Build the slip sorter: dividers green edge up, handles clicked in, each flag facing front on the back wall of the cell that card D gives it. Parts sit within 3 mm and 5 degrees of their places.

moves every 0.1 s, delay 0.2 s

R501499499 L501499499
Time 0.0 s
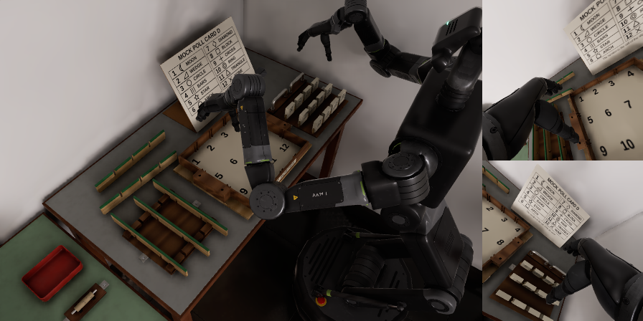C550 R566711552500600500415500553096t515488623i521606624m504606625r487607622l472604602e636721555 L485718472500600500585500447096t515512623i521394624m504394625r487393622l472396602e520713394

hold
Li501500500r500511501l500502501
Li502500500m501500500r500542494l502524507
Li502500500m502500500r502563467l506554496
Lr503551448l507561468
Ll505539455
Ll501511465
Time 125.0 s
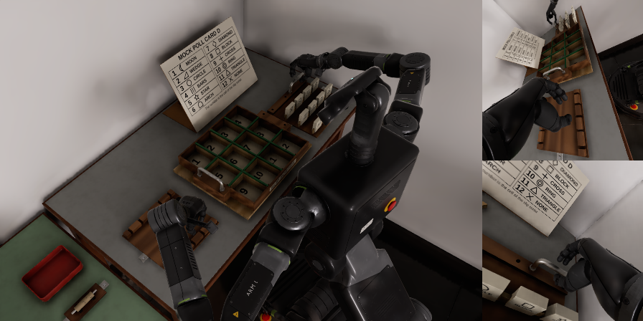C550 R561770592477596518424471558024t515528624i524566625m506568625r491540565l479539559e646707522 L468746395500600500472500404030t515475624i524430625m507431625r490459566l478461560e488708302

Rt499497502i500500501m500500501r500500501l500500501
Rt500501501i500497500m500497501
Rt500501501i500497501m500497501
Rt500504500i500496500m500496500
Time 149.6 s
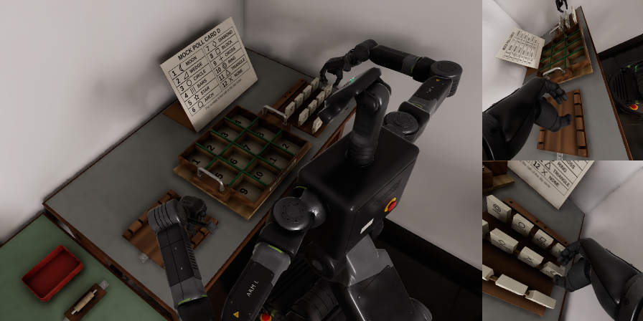C550 R594766578500600500420500560028t515525625i523568626m507568626r490540566l479539559e666705509 L468746395500600500472500404030t515475624i524430625m507431625r490459566l478461560e488708302

hold
hold
R498499501
hold
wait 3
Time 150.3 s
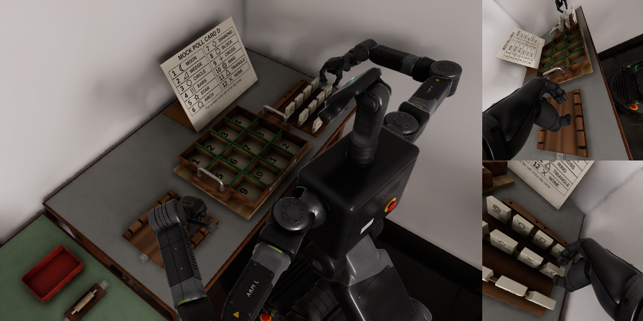C550 R593766578500600500420500560028t515525625i523568626m507568626r490540566l479539559e666705509 L468746395500600500472500404030t515475624i524430625m507431625r490459566l478461560e488708302

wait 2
R498509500t500503499i500498499m500498499
R498517500t501508498i500496499m500496498r500500498l500500499
R498521500t500502500i500499500m500498500r500500499l500499500
R499516501t500504500i500498500m500498500r500500499l500500499
R499510500t500506499i500497499m499497499r500500497l500500498
Rt500499500i500500501m499500500r500500501l500500501
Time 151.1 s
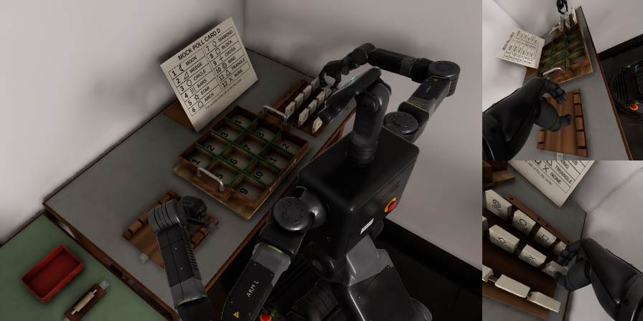C550 R593772578500600500420500560021t515529624i524566625m507565625r490540565l479539559e665706510 L468746395500600500472500404030t515475624i524430625m507431625r490459566l478461560e488708302

R499500500i500501501m500501501
Rt500498501i500500501m500499501
Rt500502501i500494500m500496500
Rm500495500
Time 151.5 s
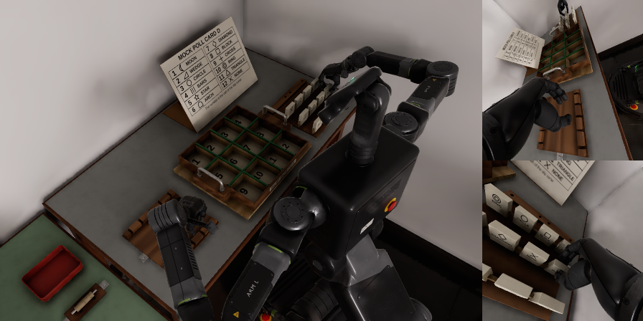C550 R593773578500600500420500560020t515530624i524565626m506565625r490540566l479539559e665706510 L468746395500600500472500404030t515475624i524430625m507431625r490459566l478461560e488708302

Rt500504500i500494500m500495500
Rt500505500i500494500m500495500
Rt499500500i500498500m500497500
Rt500505499i499497499m500498499r500500499l500500499
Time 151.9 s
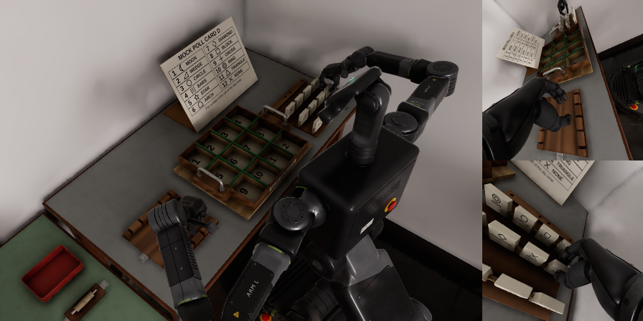C550 R593773578500600500420500560012t515532625i524559626m506559626r490540566l478539560e665706510 L468746395500600500472500404030t515475624i524430625m507431625r490459566l478461560e488708302

Rt501510497i499495498m500497498r500500497l500500498
Rt501514495i499494497m500496497l501500497
Rt501513496r500500497l501501497
Rt501513496i499492497m500494497r500500497
